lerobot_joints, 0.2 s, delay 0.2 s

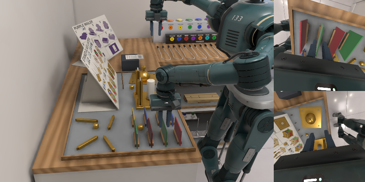R joints 120 71 -105 115 -76 98 -46, 382 -325 285, 0 0 -100, -100 0 0, 32. L joints 92 53 -110 107 -95 72 -36, 433 245 86, 0 0 -100, 100 0 0, 18. Torso joints 487. Base. Camera 613 1070 665, -8 -88 -46, -100 9 -1
{"right_j1.pos": 120.0, "right_j2.pos": 71.5, "right_j3.pos": -105.2, "right_j4.pos": 115.4, "right_j5.pos": -75.8, "right_j6.pos": 97.8, "right_j7.pos": -46.0, "right_grip.pos": 29, "left_j1.pos": 91.6, "left_j2.pos": 52.6, "left_j3.pos": -110.4, "left_j4.pos": 106.5, "left_j5.pos": -94.5, "left_j6.pos": 71.7, "left_j7.pos": -35.7, "left_grip.pos": 16, "t1.pos": 487.3, "forward.pos": 0.0, "left.pos": 0.0, "turn_left.pos": 0.0}

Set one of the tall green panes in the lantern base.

{"right_j1.pos": 120.0, "right_j2.pos": 71.5, "right_j3.pos": -105.2, "right_j4.pos": 115.4, "right_j5.pos": -75.8, "right_j6.pos": 97.8, "right_j7.pos": -46.0, "right_grip.pos": 29, "left_j1.pos": 90.5, "left_j2.pos": 52.7, "left_j3.pos": -110.6, "left_j4.pos": 106.2, "left_j5.pos": -95.4, "left_j6.pos": 70.4, "left_j7.pos": -35.8, "left_grip.pos": 16, "t1.pos": 487.3, "forward.pos": -0.1, "left.pos": 0.1, "turn_left.pos": 0.0}
